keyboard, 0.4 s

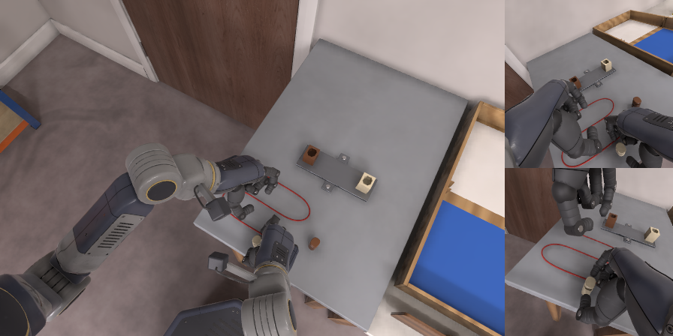R -19 712 138, -34 92 21, 53 0 85, 20, tips 16 22 107, 17 71 108, 6 43 74, -10 40 66, -22 39 59. L -8 623 196, 29 91 -28, -70 0 -71, 20, tips 17 -22 107, 17 -72 108, 6 -43 74, -10 -40 66, -21 -39 59. Base. Camera 1493, -4 92 39, 100 4 0

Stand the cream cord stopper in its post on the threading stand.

R> f5 x4 thumb 1 5 0 index 1 -3 1
